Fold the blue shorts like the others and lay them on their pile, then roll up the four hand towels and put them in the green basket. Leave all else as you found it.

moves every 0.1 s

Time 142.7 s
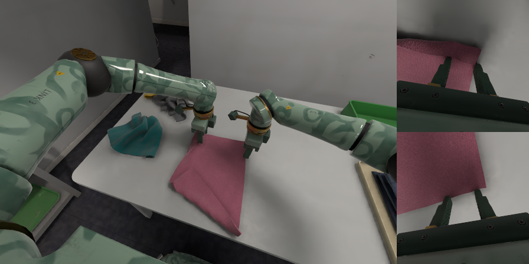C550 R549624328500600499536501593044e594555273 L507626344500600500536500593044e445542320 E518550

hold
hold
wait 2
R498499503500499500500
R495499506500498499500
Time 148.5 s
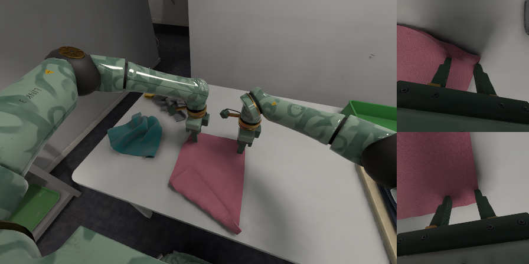C550 R544626334500600500526500597044e585556276 L502626345500600500526500596044e440542321 E518550

hold
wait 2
L500501500
L500502500
L500502500
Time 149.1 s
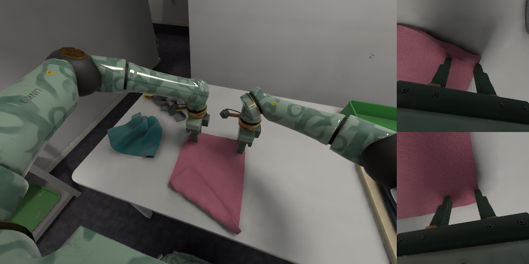C550 R544626334500600500526500597044e585556276 L502626345500600500526500596044e440542321 E518550

L500502499
L500503499
L500503500
L500502500
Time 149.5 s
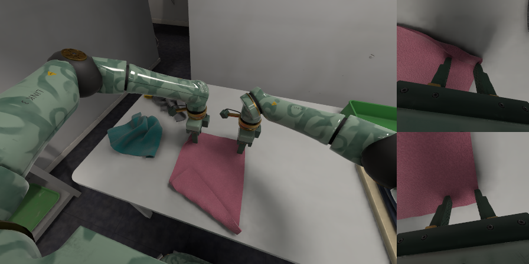C550 R544626334500600500526500597044e585556276 L502627345500600500526500596044e440543321 E518550

L500502500
R500502500500500500491 L499503500499500501493
hold
L500502499
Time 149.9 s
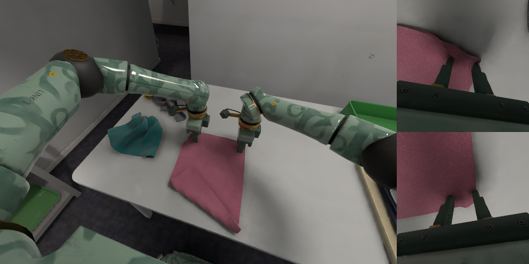C550 R544626334500600500526500597035e585556277 L502627345500600500526500596037e441543321 E518550

hold
R500502499500500500493 L500502499500500500492
L500503499
hold
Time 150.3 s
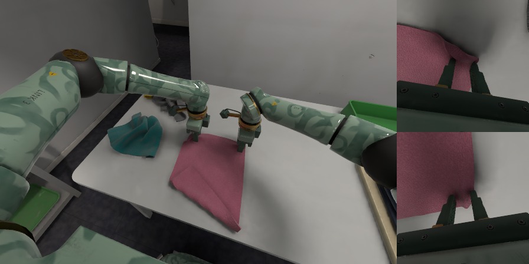C550 R544626334500600500526499597028e585556277 L502627345500600500526500596029e441543321 E518550

L500502499
R500503500500500500493 L500502499499500500492
hold
R500502500
L499503499500500500500
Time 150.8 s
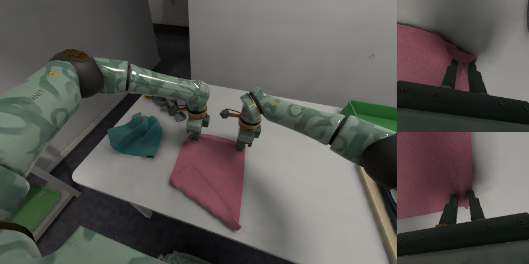C550 R544626334500600500526500597022e585556277 L502627345500600500526500596021e441543321 E518550

R500502500500500500492 L499503499500500500493
hold
L500502500
hold
R501502499500500500494 L500503499500500500494
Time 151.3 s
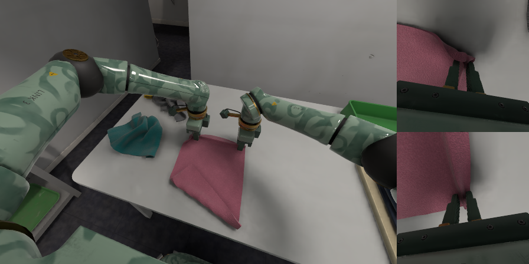C550 R544626334500600500526500597014e585556277 L502627345500600500526500596015e441543321 E518550

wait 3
L499502500
hold
hold
R500502500499500499500
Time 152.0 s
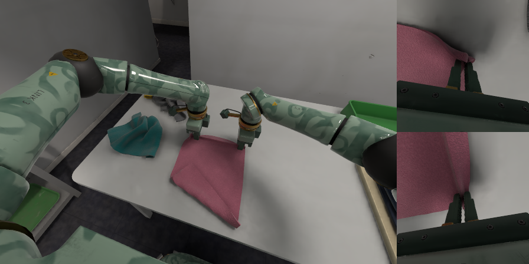C550 R544626334500600501526499597007e586556276 L502627345500600500526500596009e441543321 E518550

L500503499
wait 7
L500502499
hold
hold
L499503500
hold
hold
hold
L500502499
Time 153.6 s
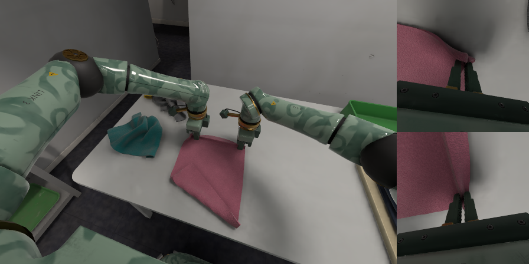C550 R544626334501600500526500597007e585556277 L502627345500600500526500597009e441543321 E518550

hold
hold
L499503500
hold
hold
hold
R500503499
hold
R500502499
L500502500
hold
hold
L499503499
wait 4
L500502500
hold
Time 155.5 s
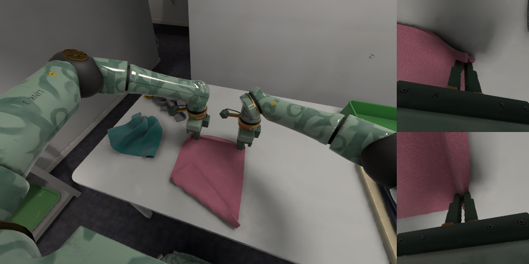C550 R544626334501600500526500597007e585556277 L502627345500600500526500596009e441543321 E518550

hold
L499503499
hold
hold
hold
hold
hold
L500502500
hold
hold
L499503499
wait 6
R500501500 L499500500
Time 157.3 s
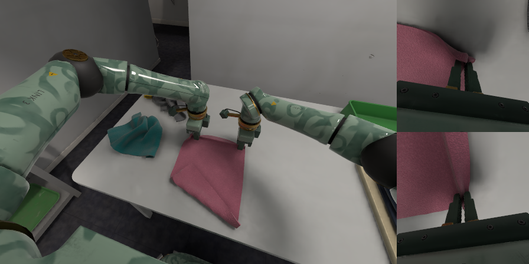C550 R544626334501600500526500597007e585556277 L502627345500600501526500596009e441543321 E518550

R500499500 L499498500
R500497499500500500495 L500496500
R501496499 L500494499500500500495
R501495499 L500494499
